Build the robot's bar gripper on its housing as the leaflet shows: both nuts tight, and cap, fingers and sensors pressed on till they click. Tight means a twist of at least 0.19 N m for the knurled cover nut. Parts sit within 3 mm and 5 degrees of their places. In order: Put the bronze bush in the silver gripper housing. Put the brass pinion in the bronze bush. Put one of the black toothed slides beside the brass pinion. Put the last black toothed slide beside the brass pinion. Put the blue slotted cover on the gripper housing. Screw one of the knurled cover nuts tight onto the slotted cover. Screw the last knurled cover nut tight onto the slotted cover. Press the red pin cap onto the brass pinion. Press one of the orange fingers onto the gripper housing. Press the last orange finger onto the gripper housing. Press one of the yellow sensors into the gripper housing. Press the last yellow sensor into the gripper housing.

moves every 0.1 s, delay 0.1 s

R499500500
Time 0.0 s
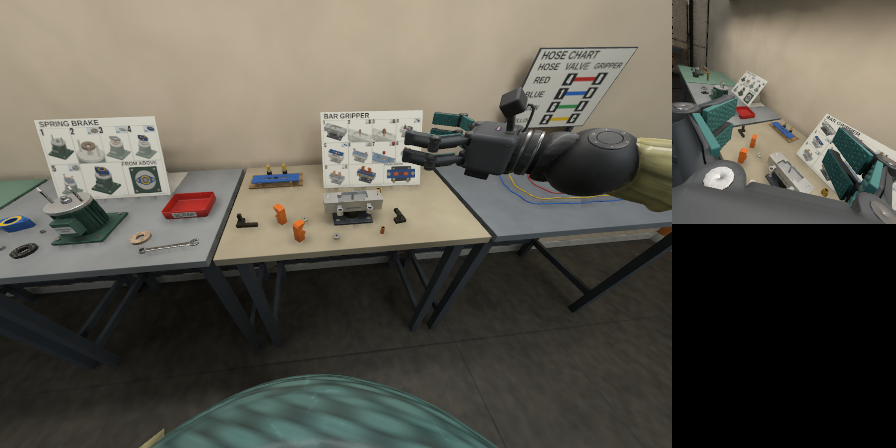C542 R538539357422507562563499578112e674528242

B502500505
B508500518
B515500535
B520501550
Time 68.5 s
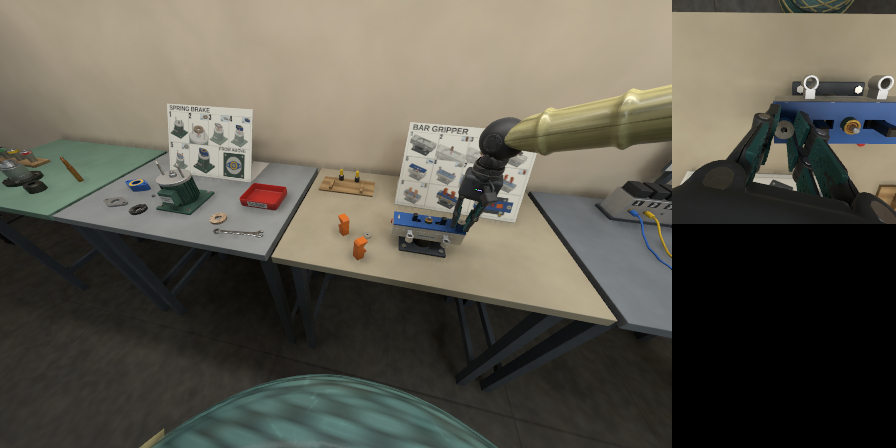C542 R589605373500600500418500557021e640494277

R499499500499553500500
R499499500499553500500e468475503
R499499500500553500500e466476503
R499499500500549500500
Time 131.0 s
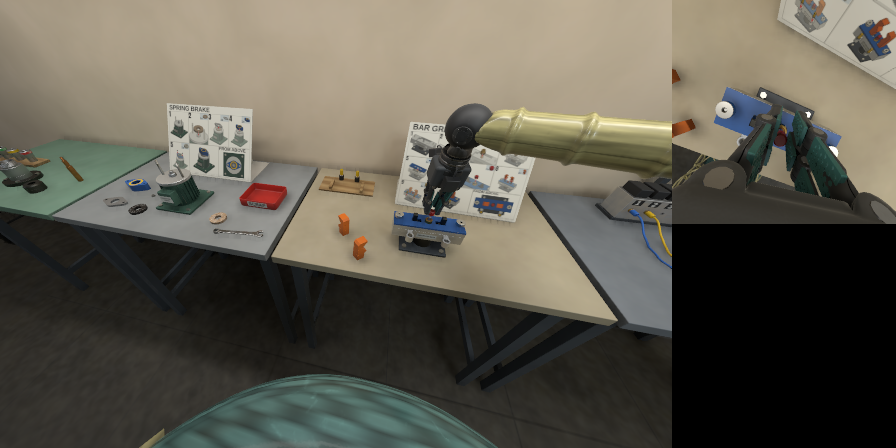C542 R568598381501599517600500491017e657533291

hold
hold
R500502500
R501504500
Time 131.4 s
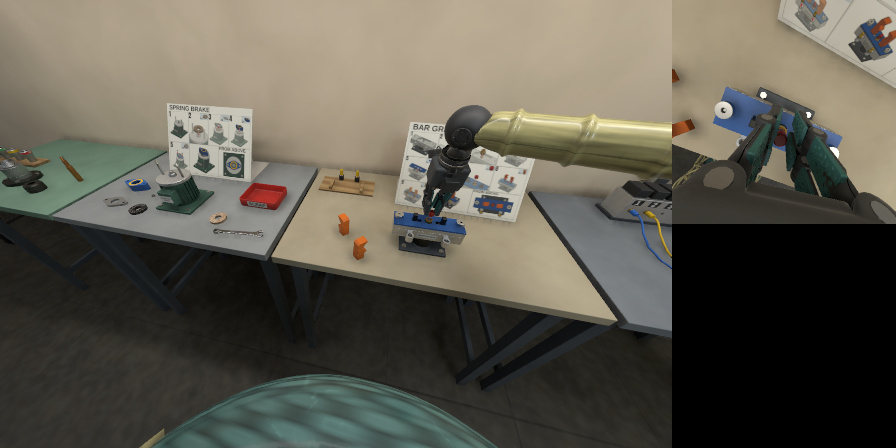C542 R568598381501599517600500491017e657533291

R501504500
R500503500
R499504500
R499504500
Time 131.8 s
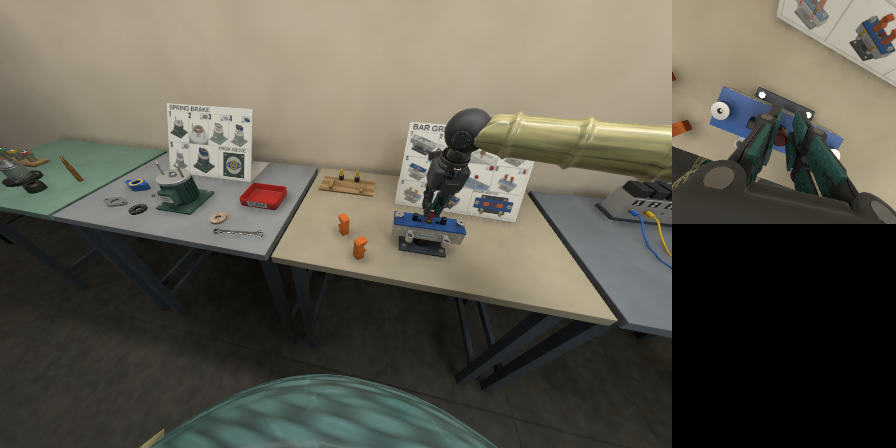C542 R569599381501599517600500491017e657533291

R500504500
R500504500
R500504500
hold
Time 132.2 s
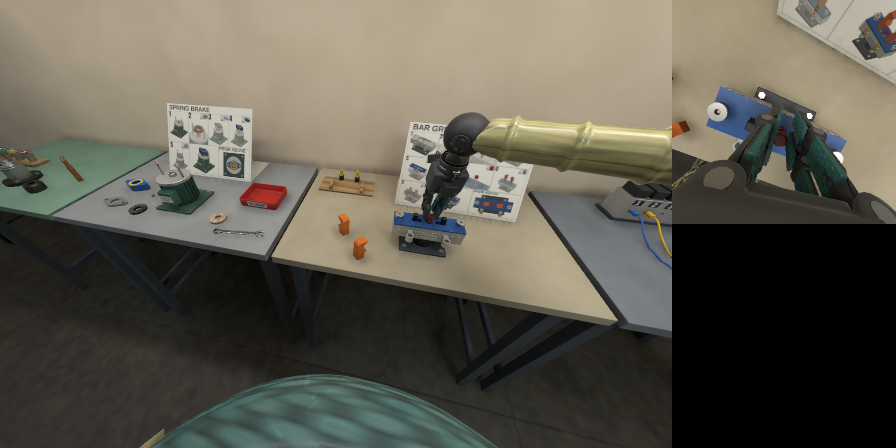C542 R568601381501599517600500491017e657534291

hold
R500505500
R500506500
R500507500
hold
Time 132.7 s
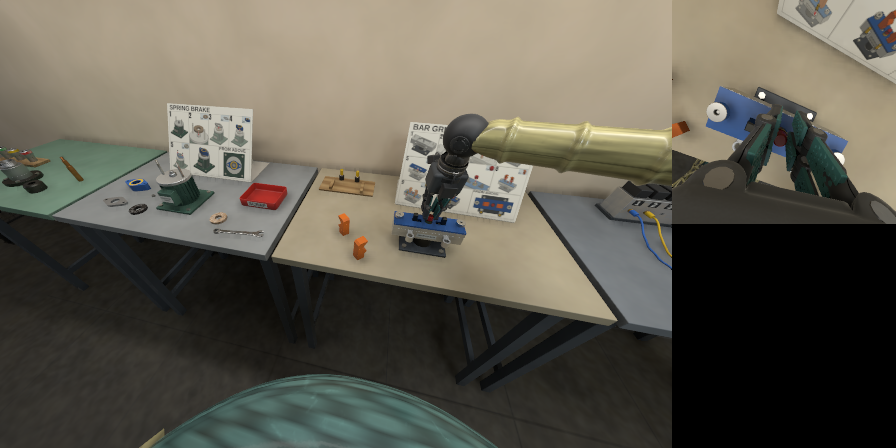C542 R569602381501599517600500491017e657534291

hold
R500506500
R500501500
R500497500e501502500
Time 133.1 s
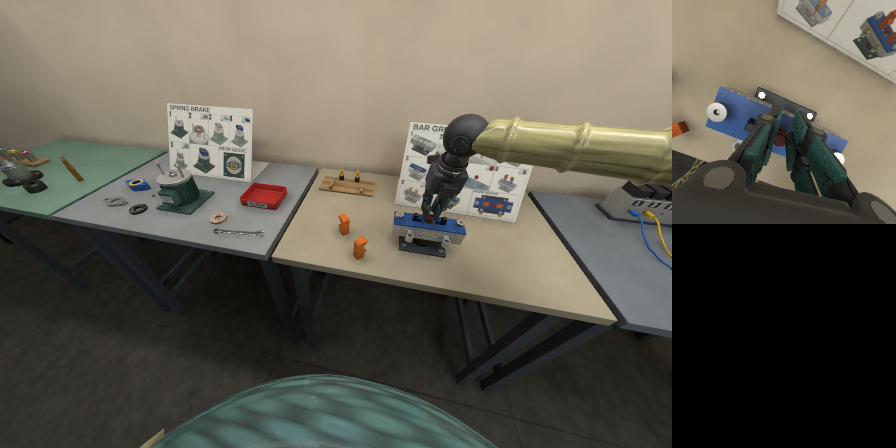C542 R569602381501599517600500491017e657534291

R500496500
hold
hold
R500496500500500500510
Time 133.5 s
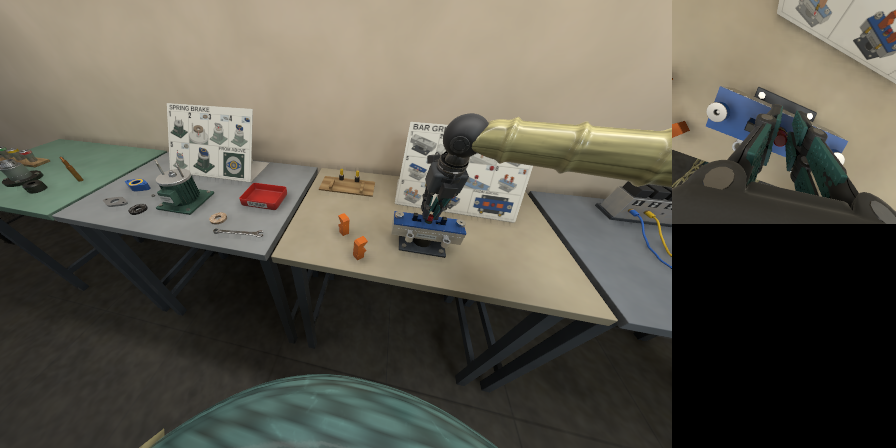C542 R568602381501599517600500491017e658535291

hold
hold
hold
R497495499500499500500
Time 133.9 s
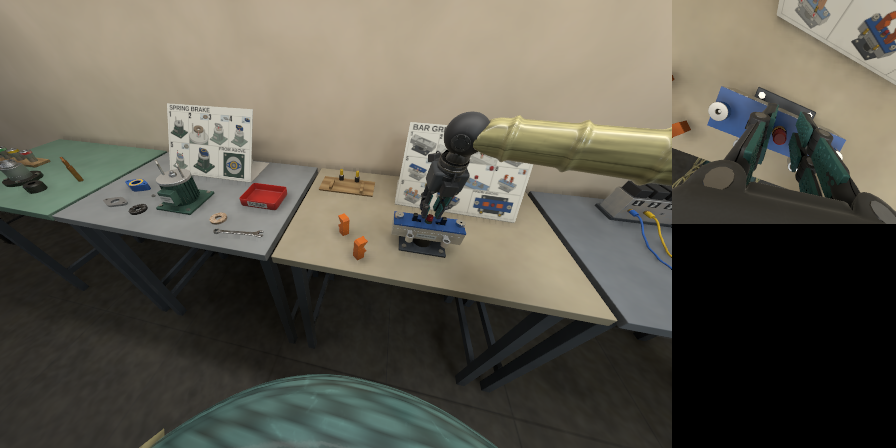C542 R569601381501599517600501491027e658535291

R493484498501498500500
R480480493502493501521
R460486486504486502500e495495505
R447493482506482502500e492498511
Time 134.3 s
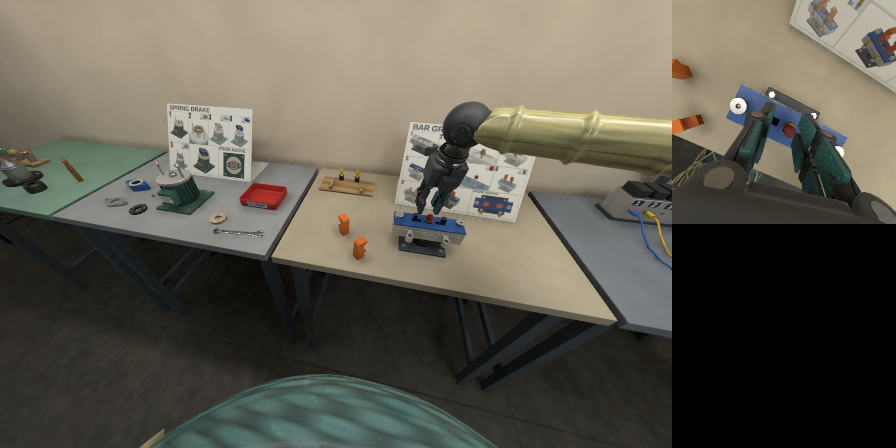C542 R562595379498598519600502499043e657532291

R442499480507480502500e489497514
R442503479508480503500e487498516
R442507479508480502500e486500519
R446511481508482502500e484502521
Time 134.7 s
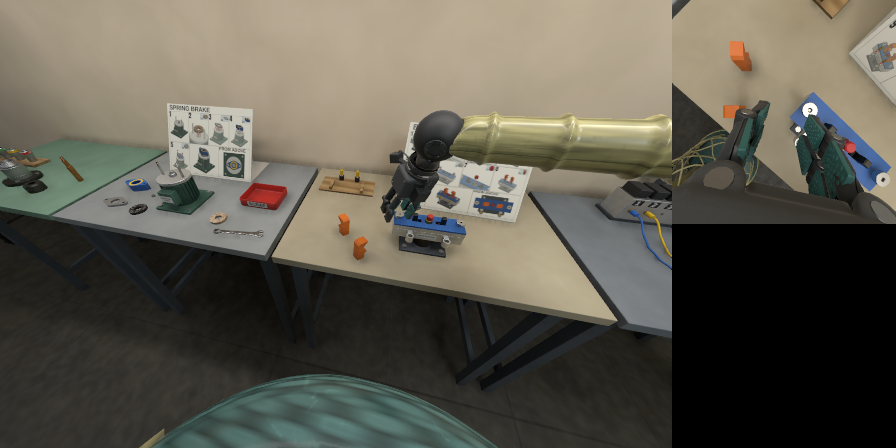C542 R538595370489595529596503528048e652530297

R452518483507484502500e484505521
R463521487506487501500e487507519
R477524492504492501500e491510515
R489521496502496501500e496510509
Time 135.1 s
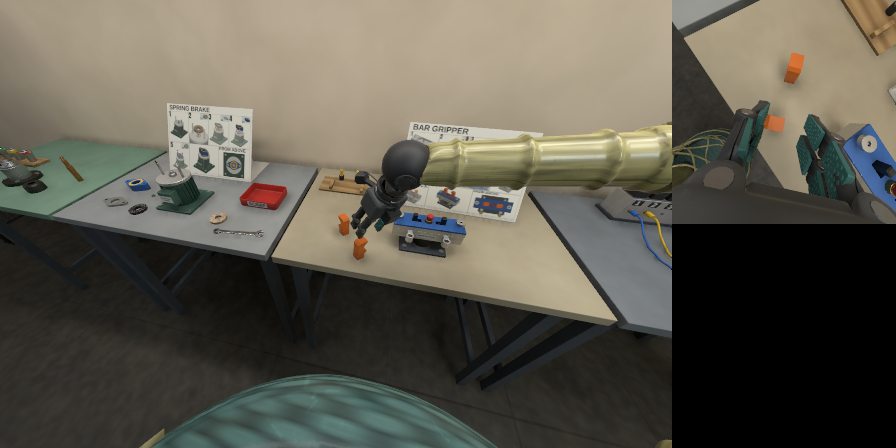C542 R519602364481592535588500548048e644531306

R496514498e499508505
R499507500
R500503500
hold
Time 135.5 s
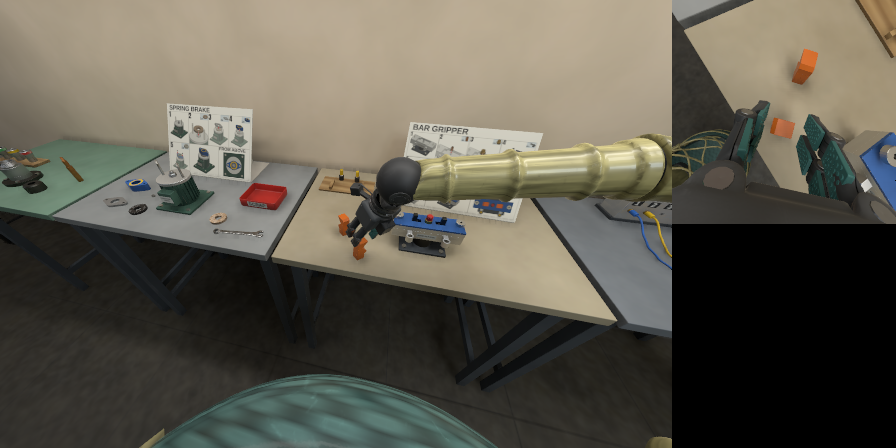C542 R517608363479591535586500550048e643534309

hold
hold
R500508501
R500518501
R500523501e500513506
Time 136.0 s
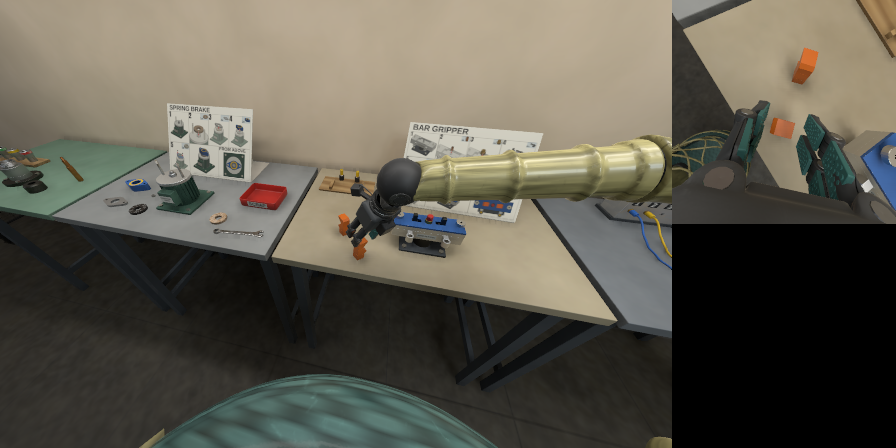C542 R518609363479591535587500550048e643535309

R500523500e500514506
R500521499e500512505
R500517500e500509504
R500512500e499506503
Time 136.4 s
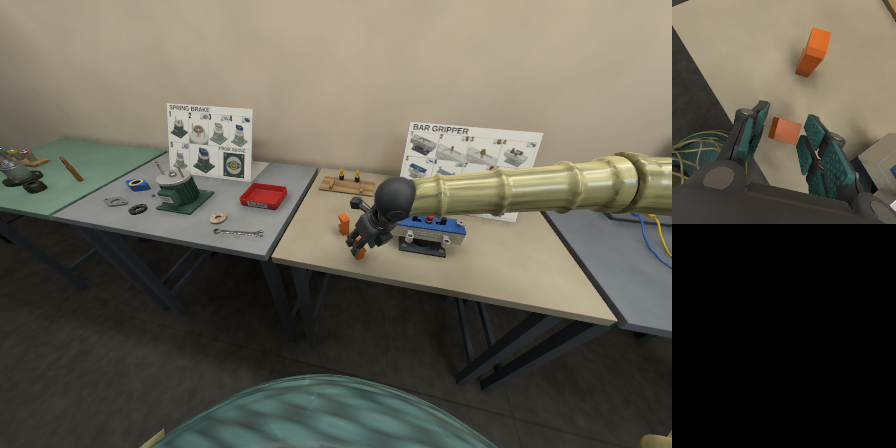C542 R518619363479591535587500550048e643540312

R500507500e501504501
hold
hold
R499499500500500500460
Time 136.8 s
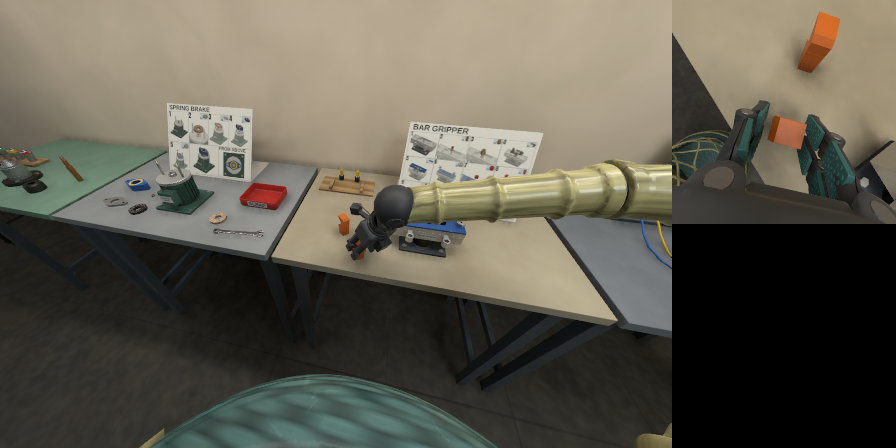C542 R518622363479591535586500550048e643542312

R499500500500500500460
R500500500500500500460
hold
hold
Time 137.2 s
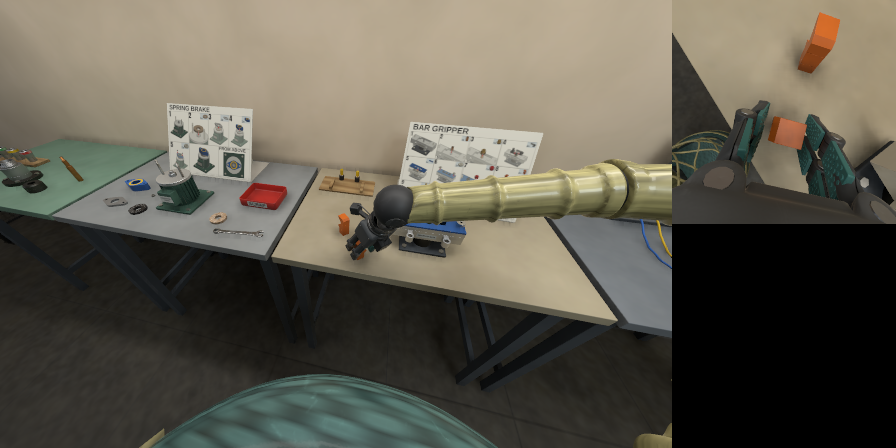C542 R518622363479591535586500550048e643542312

R499500500500500500464
hold
hold
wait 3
R500489500
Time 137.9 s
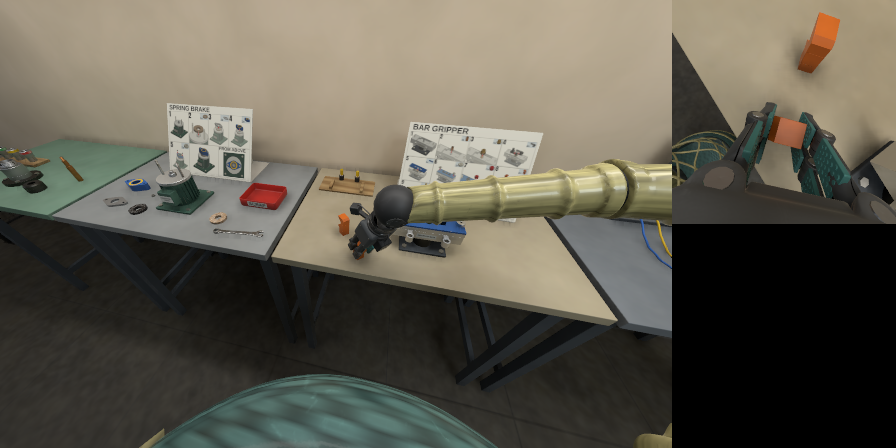C542 R518622363479591535586501550031e643542312

R501476500e501487493
R504463501500502500500e503481489
R509455502499505499500e504478486
R517452506499509499500e506477482
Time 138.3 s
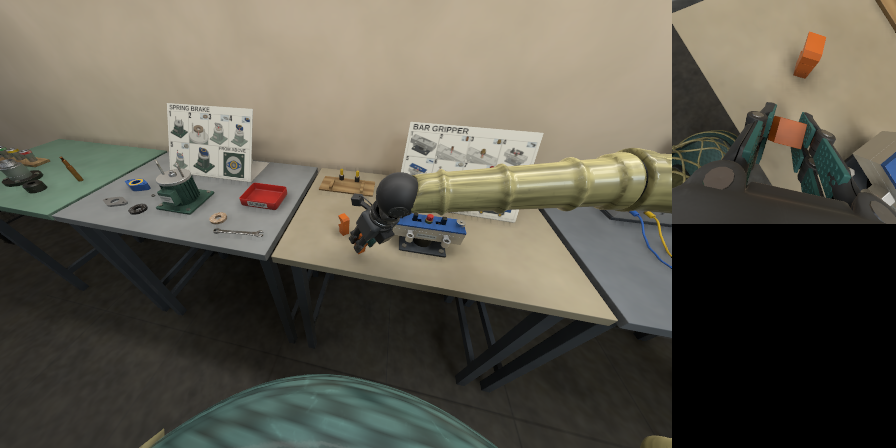C542 R519613364480591535587500549031e644537309

R525455510498513499500e508478479
R535464513498518500500e510482477
R543472516499523500500e512486477
R547481518500525499500e512491479
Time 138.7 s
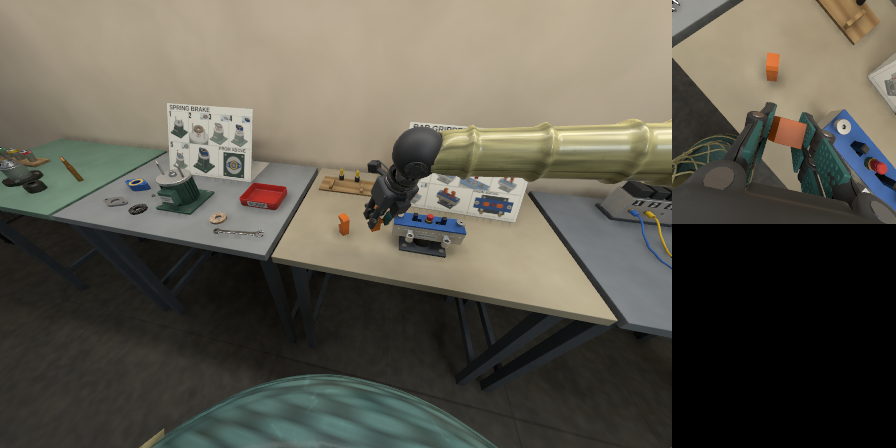C542 R529594367487592536595501532031e648528300

R548488519500525499500e510493482
R544494517501523499500e509496485
R538496515502521499500e507498489
R529503510502516499500
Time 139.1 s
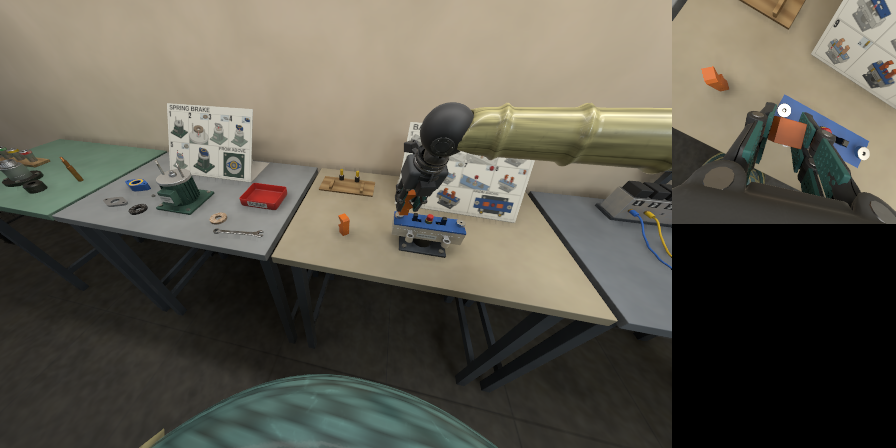C542 R549588375501592538600501496031e653526292

R520508508502511499500
R511509504501506499500
R503506502
R500503500
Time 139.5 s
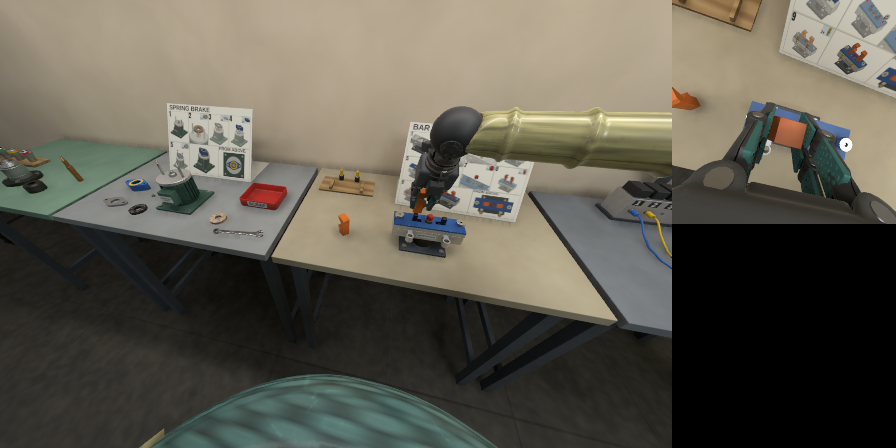C542 R559591379508591540598500479031e654526290

hold
hold
hold
R500503501
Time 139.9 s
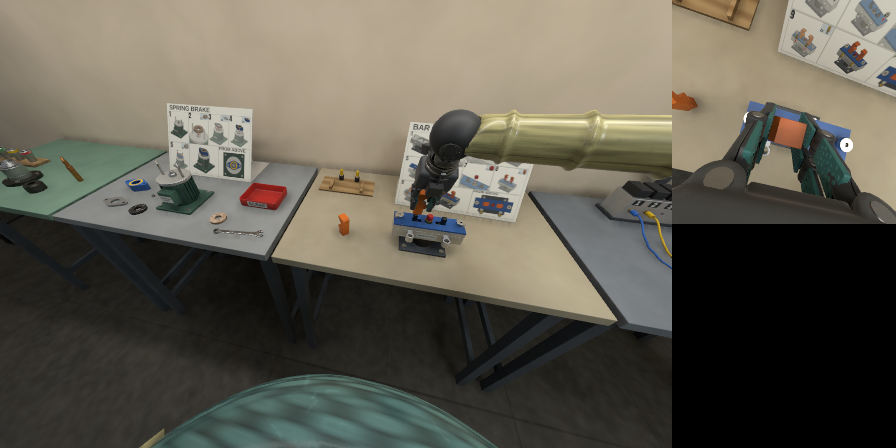C542 R559592379509591540598500479031e654526290

R500505501499501500500
R500505501
R500504500
R500503499
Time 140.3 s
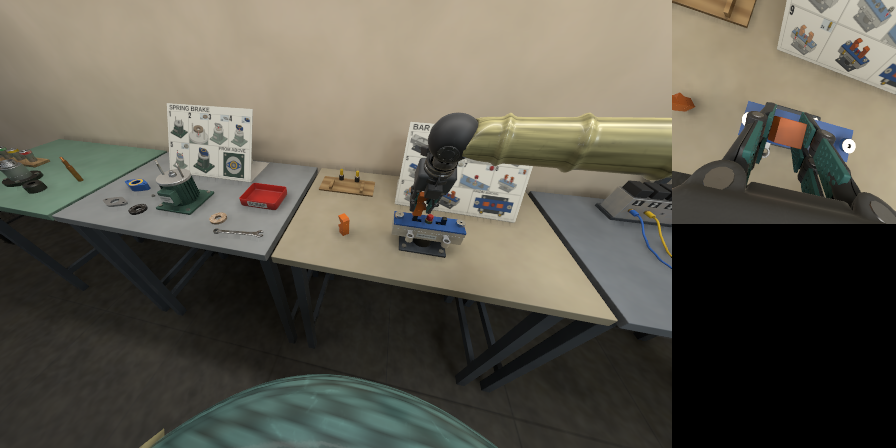C542 R559594379509592539598500478031e654527291

R499504500
R499506500e502506502
R499508500
R499508500
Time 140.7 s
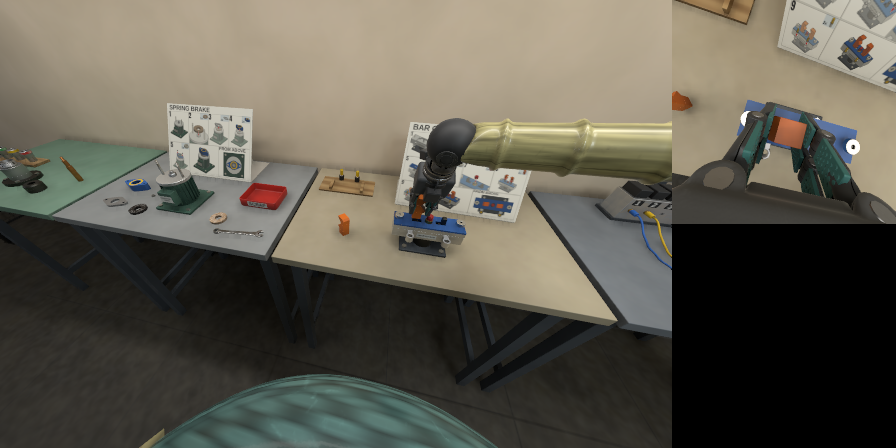C542 R559596379509592539598500478031e655528291

R499507500
R499505500
hold
R500502500
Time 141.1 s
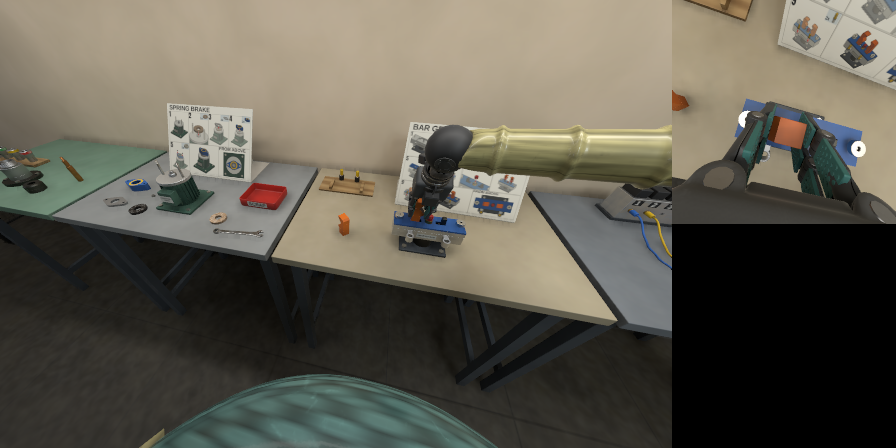C542 R559598379509592539598500478031e655529292

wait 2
R500506500
R500509500
R500510500
R500510500
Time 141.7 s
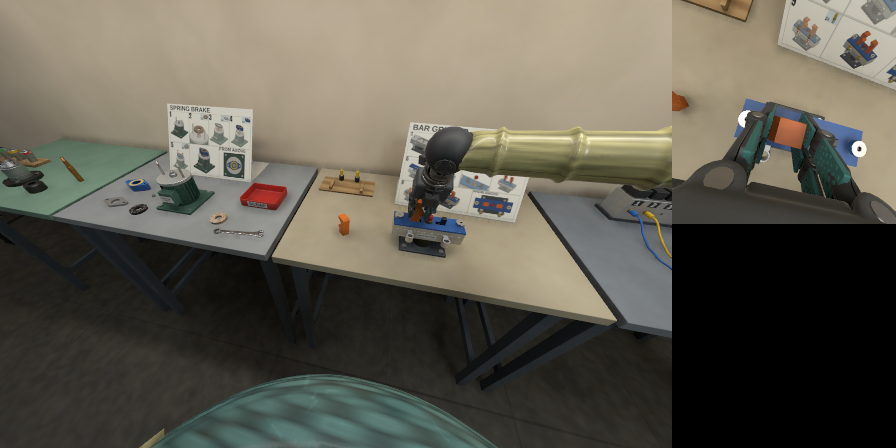C542 R559599379509591540598500478031e655529292

hold
R500509500
R500503500
R499497500
R499496500e501501500
hold
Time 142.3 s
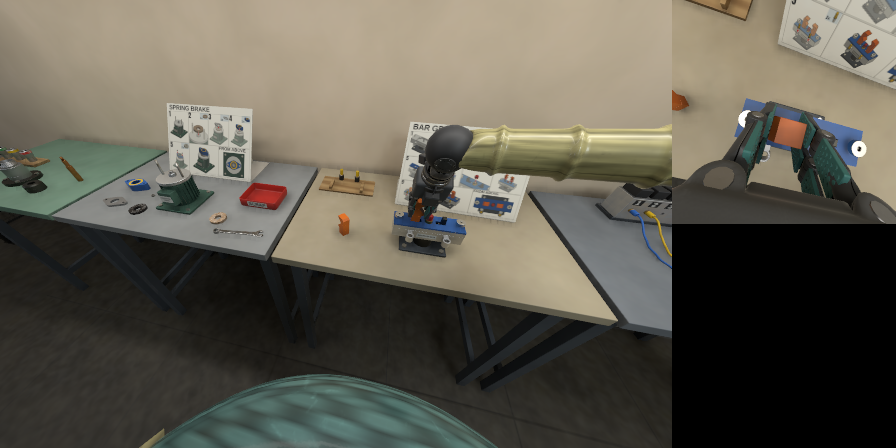C542 R559598379509592539598500478031e654529291

R500496500
hold
R500496500500500500510
hold
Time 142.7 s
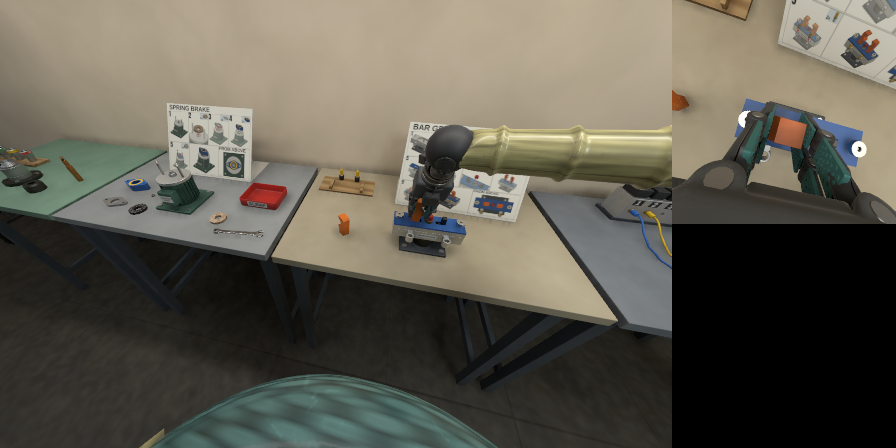C542 R559599379509592539598500478032e655530292

R499498499
hold
R500499500
R500488500
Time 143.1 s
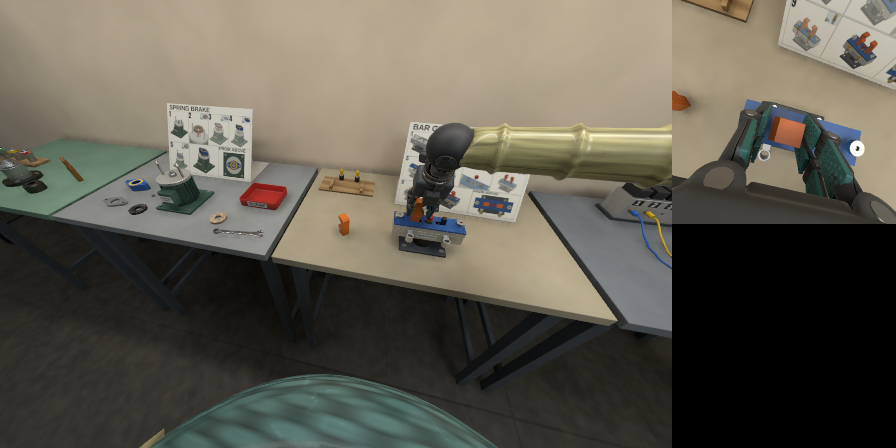C542 R559598379509592539598500478041e655529292

R499475500500501500500
R494462500500505503500e494485497
R488455501499512506500e490483501
R480463504498524510500e481480511
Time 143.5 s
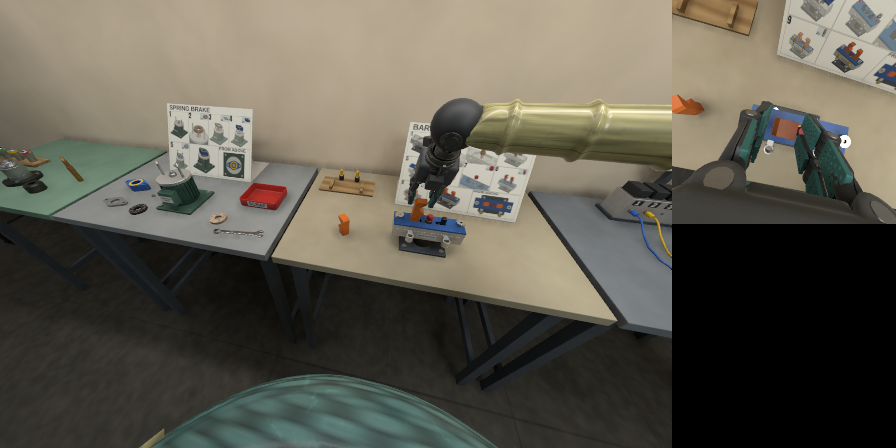C542 R558585379508592538596503472041e654525290

R471477506496534513500e475481519
R466487507496539515500e471483522
R467492507496539514500e472485521
R468495506496540513500e472486521
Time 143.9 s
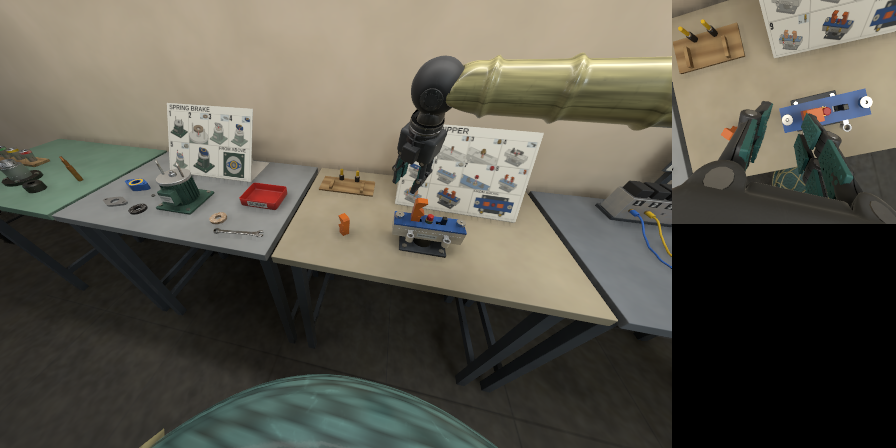C542 R545575381507595529568517429041e644517297

R468498506496540512500e471488521
R467500507496540511500e471488519
R468501506495540510500e470489518
R468503506495541509500e469489518
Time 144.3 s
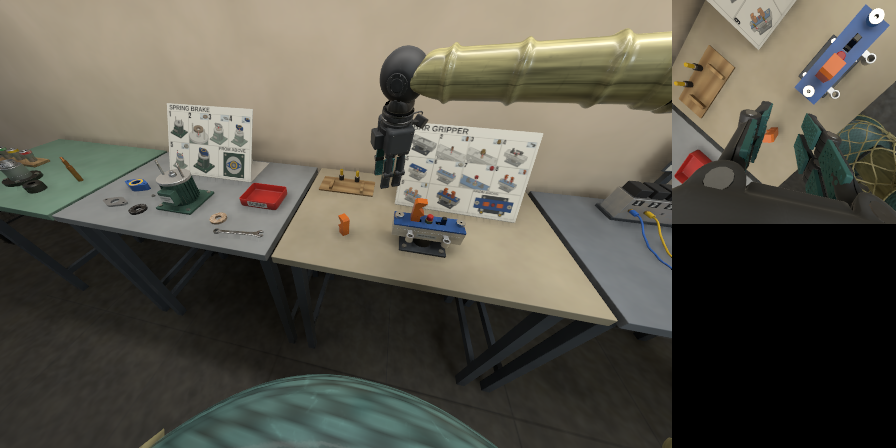C542 R531575384505598519512518402041e631511306

R467507506495541508500e469491517
R467512506495541507500e468493518
R468519506495541506500e468496518
R470530506495539505500e469500520
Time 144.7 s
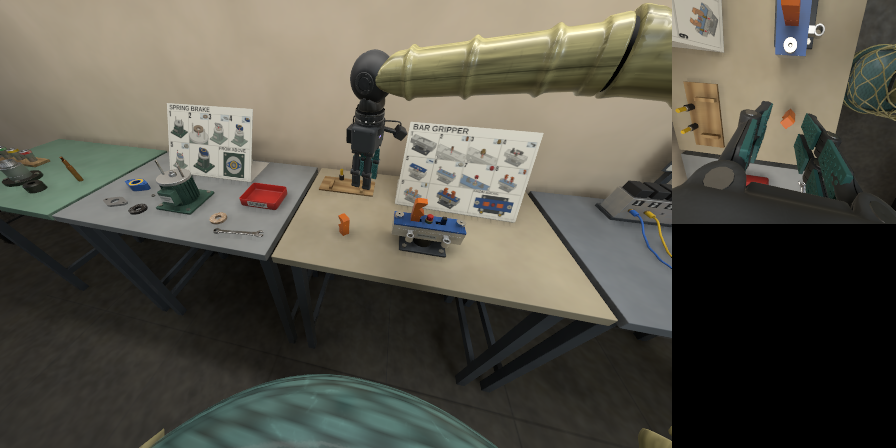C542 R517579387502600508450508414041e617507314

R472541506495535504500e472506521
R480545504496526502500e479511519
R489543502498515501500e488514515
R495535501499508501500e495513511
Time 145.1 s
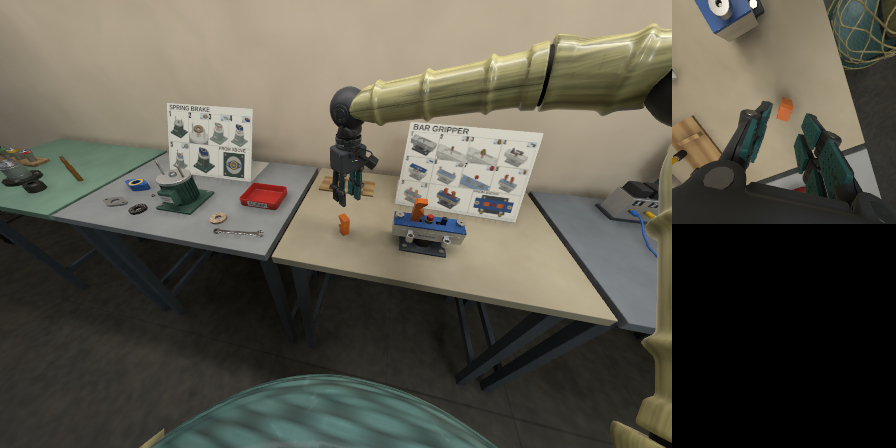C542 R507596389501600500417501444041e605509322

R498528500e498510508
R499518500e500507505
R500510500
R500504499
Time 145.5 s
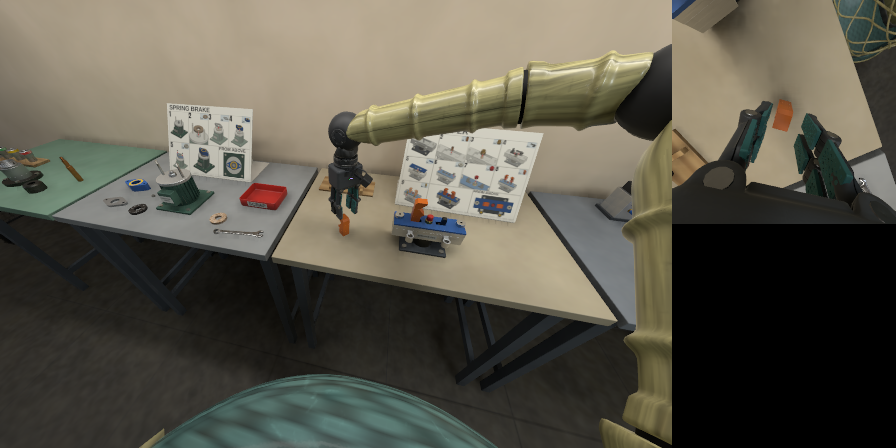C542 R506607389500600500414500448041e603514326

hold
hold
hold
R501507500
R501515500
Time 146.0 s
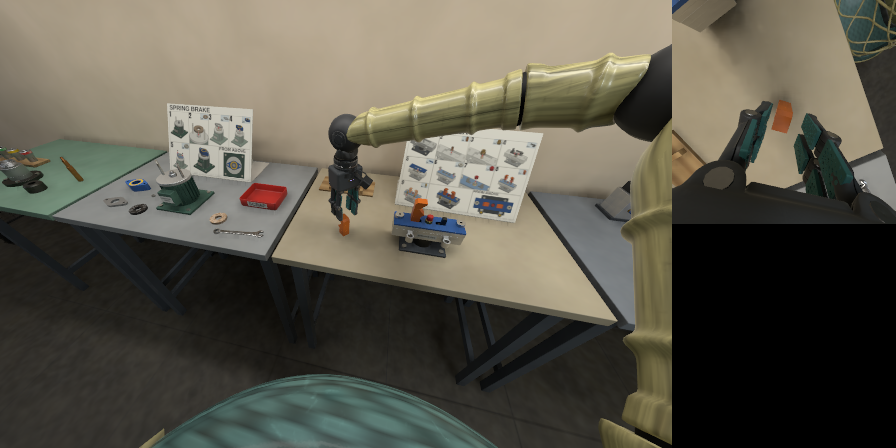C542 R506608389500600500414500448041e603514327

R500521501
R500521501e500511506
R500518500e501511505
R500514499
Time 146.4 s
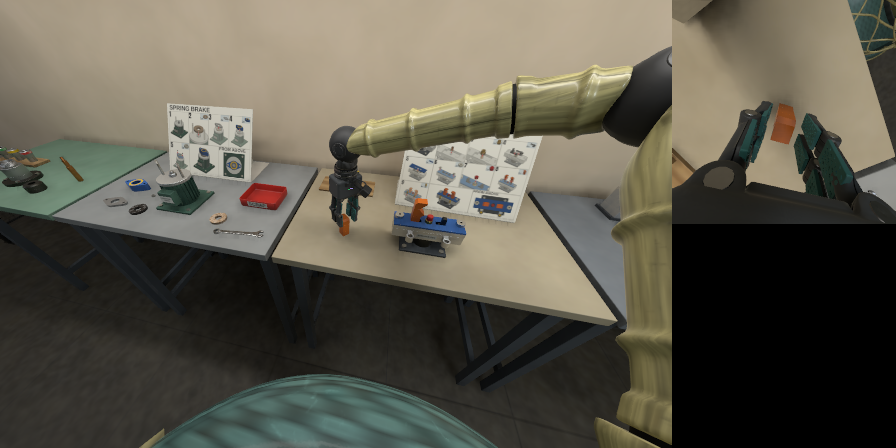C542 R506616389500600500414500448041e603517329

R500509499
R499505500
R500503500
hold
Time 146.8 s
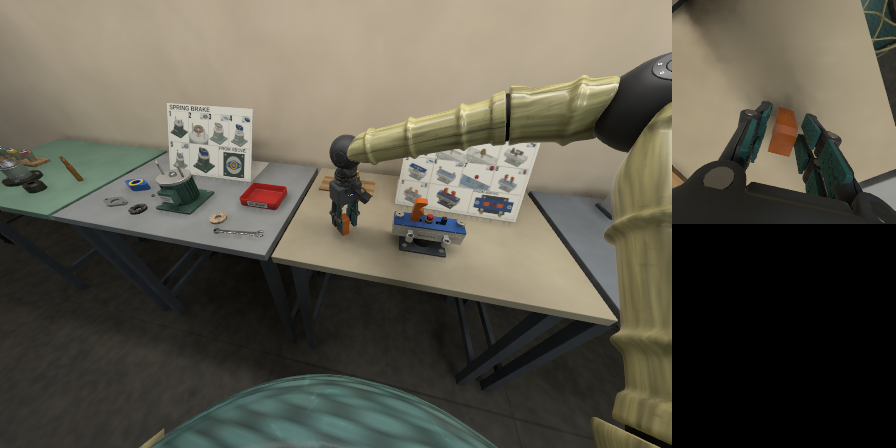C542 R506620389500600500414500448041e602519330

hold
R499499500500500500460
hold
hold
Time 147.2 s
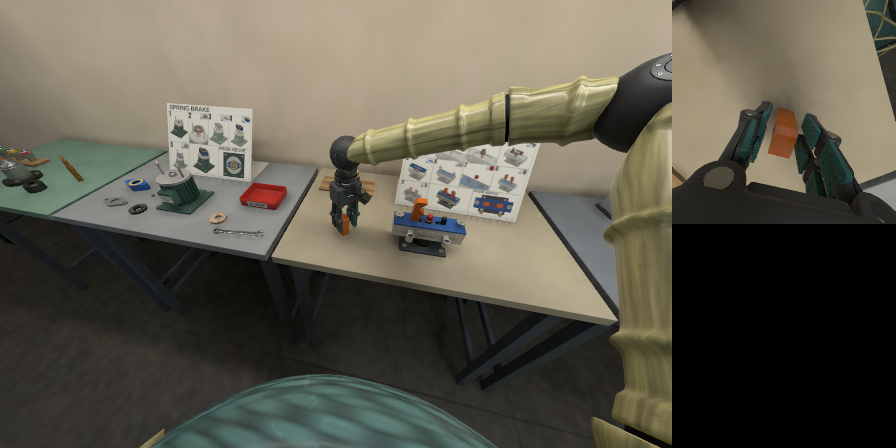C542 R506620389500600500414500448040e602519330

hold
hold
hold
R500487499
R500473499e503489493
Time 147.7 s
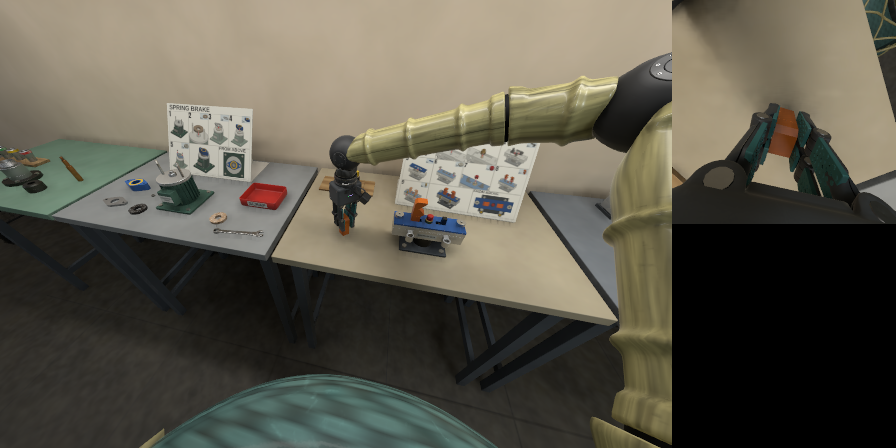C542 R506620389500600500414500448023e602519330

R500457499e504484489
R500447500e503480486
R502441500500499500500e503477484
R505440499500498500500e505478483
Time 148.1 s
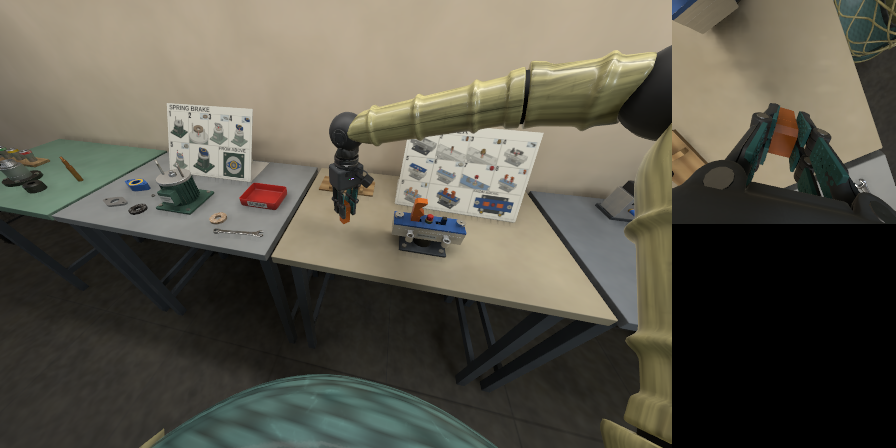C542 R506604389500600500415500448023e604512325

R512442497499496500500e510481482
R521446496499493500500e516485480
R532453493500490500500e525490477
R542462491500487500500e533496476
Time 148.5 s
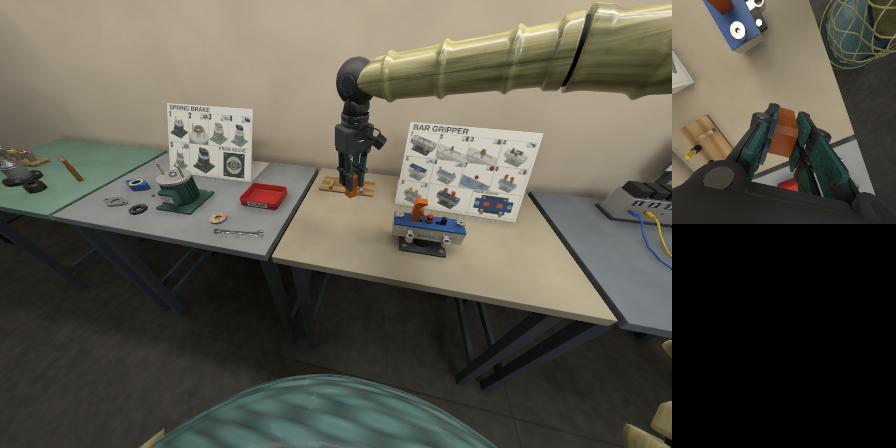C542 R512578388499600500418500443023e608504317

R551474490500484500500e539503475
R556485489499482499500e543510475
R558494489499481499500e544515475
R558499489499481499500e543517474
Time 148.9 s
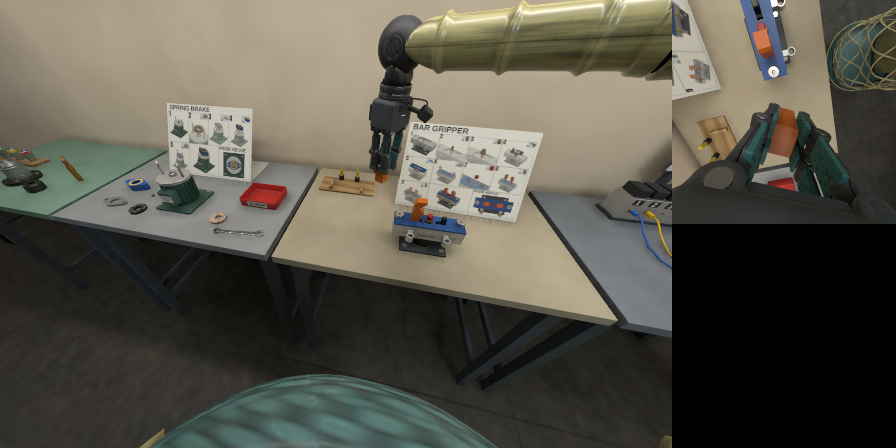C542 R533566384499600500433500425023e625505305

R559504488500481499500e543520473
R559508488500481499500e541522472
R557516489499481500500e538524473
R551524490499483500500e534526476
